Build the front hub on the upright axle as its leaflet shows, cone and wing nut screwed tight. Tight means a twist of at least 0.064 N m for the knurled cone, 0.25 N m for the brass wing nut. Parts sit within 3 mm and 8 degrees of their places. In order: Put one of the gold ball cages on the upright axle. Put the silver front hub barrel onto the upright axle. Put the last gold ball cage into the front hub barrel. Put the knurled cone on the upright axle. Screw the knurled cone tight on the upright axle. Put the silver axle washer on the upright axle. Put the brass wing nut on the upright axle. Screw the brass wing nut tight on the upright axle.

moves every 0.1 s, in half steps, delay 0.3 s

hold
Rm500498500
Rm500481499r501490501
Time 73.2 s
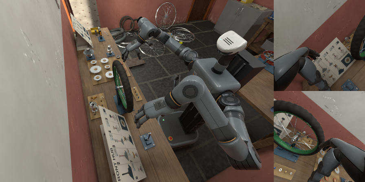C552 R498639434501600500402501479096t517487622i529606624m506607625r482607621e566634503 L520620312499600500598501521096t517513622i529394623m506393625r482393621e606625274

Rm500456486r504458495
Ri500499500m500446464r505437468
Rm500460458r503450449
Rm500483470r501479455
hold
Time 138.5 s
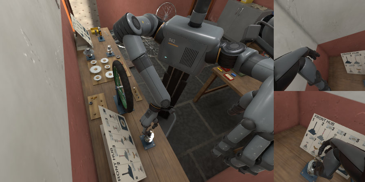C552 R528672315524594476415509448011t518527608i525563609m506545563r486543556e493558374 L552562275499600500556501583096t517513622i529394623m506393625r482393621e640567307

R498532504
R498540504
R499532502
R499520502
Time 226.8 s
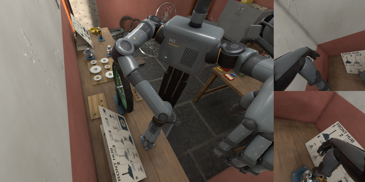C552 R528680302500600501443501418052t517511624i526579625m506579625r487540567e487583374 L553562275499600500556501583096t517513622i529394623m506393625r482393621e640567307

R535502557500492500500t497500500
R562504524500492500500t497498500
R568502487500492500500t498497501
R548500453502492501500t500496501
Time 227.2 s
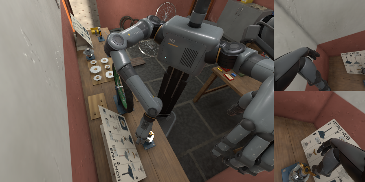C552 R519680310500600500447500415045t519518623i526579625m506579625r487540567e479579380 L552562275499600500556501583096t517513622i529394623m506393625r482393621e640567307

R515498433500492500500
R472498442498494499500
R442500469500494500500t503502500
R433500510500492500500t502504500
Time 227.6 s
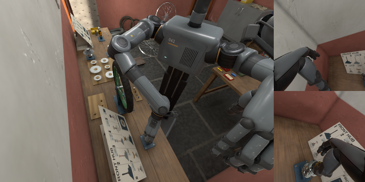C552 R531680309499600500452500412049t514514624i526579625m506579625r487540567e484581376 L552562275499600500556501583096t517513622i529394623m506393625r482393621e640567307

R447500544498492499500t500504499
R482500563500494500500t498504499
R521502566500494500500t497501499
R554502538500492500500t497498500
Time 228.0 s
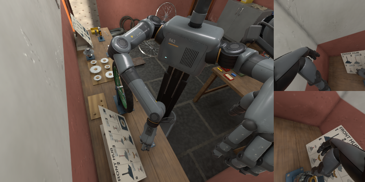C552 R523680302500600500458500409051t520512624i526579625m506579625r487540567e482581378 L553562275499600500556501583096t517513622i529394623m506393625r482393621e640567307

R570502501500492500500t498496501
R557500462502492501500t500496501
R530500436502492501500t501497501
R486498438500492500500t503499500
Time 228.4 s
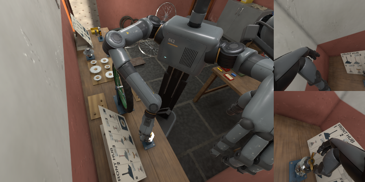C552 R525680313500600500462500407044t516518623i526579625m506579625r487540567e478579381 L552562275499600500556501583096t517513622i529394623m506393625r482393621e640567307

R450500457498494499500t503502500
R434500496498494499500
R439500533498494499500t500505500
R470500559500492500500
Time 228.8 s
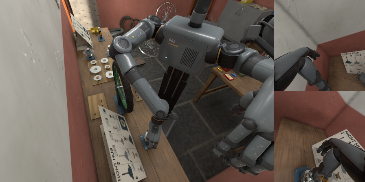C552 R531680303500600501468501405052t516510624i526579625m506579625r487540567e484581376 L553562275499600500556501583096t517513622i529394623m506393625r482393621e640567307

R509502568500492500500t497502499
R545502547500492500500t497499500
R568502514502492501500t498497500
R564500473502492501500t499496500
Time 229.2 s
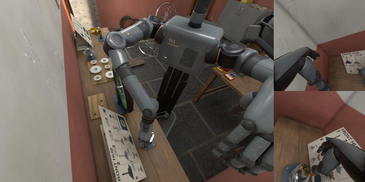C552 R521680307500600500473500404045t519517624i526579625m506579625r487540567e477579382 L552562275499600500556501583096t517513622i529394623m506393625r482393621e640567307

R541500445500494500500t501496500
R500498436498494499500
R459498449500494500500t503501500
R437500482500492500500t502504500
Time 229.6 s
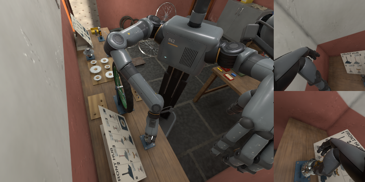C552 R532681311500600500479500402048t514515623i526579625m506579625r487540567e480579379 L552562275499600500556501583096t517513622i529394623m506393625r482393621e640567307

R433500519498492499500t501505500
R457500547498492499500
R488502560500492500500t497502500
R517502548502492501500
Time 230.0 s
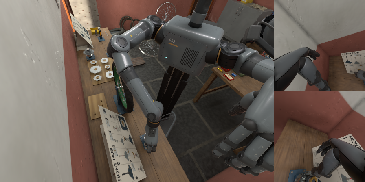C552 R527681301500600501484501401051t519511623i526579625m506579625r487540567e481580378 L553562275499600500556501583096t517513622i529394623m506393625r482393621e640567307

R530502530502494501500t497495500
R525502516500496500500
Rt501491501
Rt503489501
